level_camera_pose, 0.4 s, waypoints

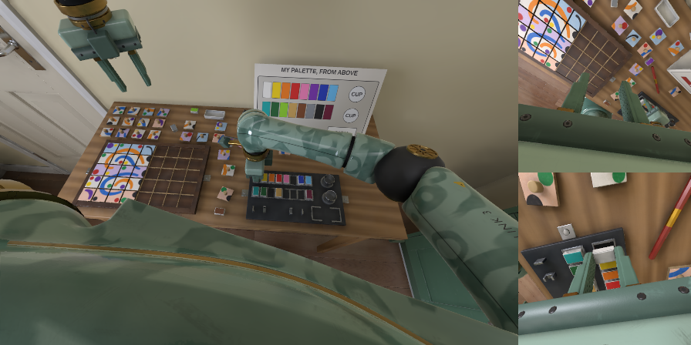R -7 535 280, 1 100 0, 7 0 100, 29. L -284 286 383, 0 100 -1, 93 0 37, 44. Base. Camera 582, 0 88 47, 100 0 0
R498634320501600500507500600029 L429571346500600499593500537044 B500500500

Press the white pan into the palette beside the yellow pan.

R498636320501600500506500600000
